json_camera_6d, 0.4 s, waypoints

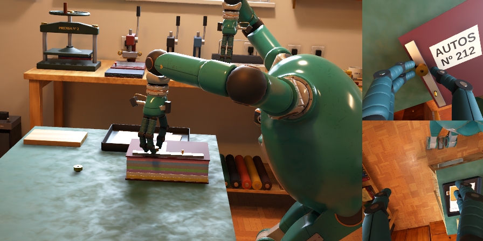R 175 -234 1965, -5 97 25, -21 23 -95, 126, tips 0 -75 146, 12 74 147, -12 74 147. L -75 71 1461, -6 97 25, 48 -19 85, 31, tips 0 24 145, 12 -24 147, -12 -23 147. Base. Camera 538, 5 -97 -25
{"right": {"position": [0.175, -0.234, 1.965], "rotation": [0.977, 0.101, -0.190, -0.209, 0.233, -0.950], "gripper": 0.126, "thumb": [0.000, -0.075, 0.146], "index": [0.012, 0.074, 0.147], "middle": [-0.012, 0.074, 0.147]}, "left": {"position": [-0.075, 0.071, 1.461], "rotation": [-0.873, -0.177, 0.454, 0.483, -0.192, 0.854], "gripper": 0.031, "thumb": [0.000, 0.024, 0.145], "index": [0.012, -0.024, 0.147], "middle": [-0.012, -0.023, 0.147]}, "base": [0.000, 0.000, 0.000]}

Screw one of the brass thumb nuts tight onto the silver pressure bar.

{"right": {"position": [0.175, -0.234, 1.965], "rotation": [0.976, 0.101, -0.190, -0.209, 0.233, -0.950], "gripper": 0.126, "thumb": [0.000, -0.075, 0.146], "index": [0.012, 0.074, 0.147], "middle": [-0.012, 0.074, 0.147]}, "left": {"position": [-0.076, 0.070, 1.461], "rotation": [-0.933, 0.034, -0.359, -0.355, -0.256, 0.899], "gripper": 0.031, "thumb": [0.000, 0.025, 0.145], "index": [0.012, -0.024, 0.147], "middle": [-0.012, -0.023, 0.147]}, "base": [0.000, 0.000, 0.000]}
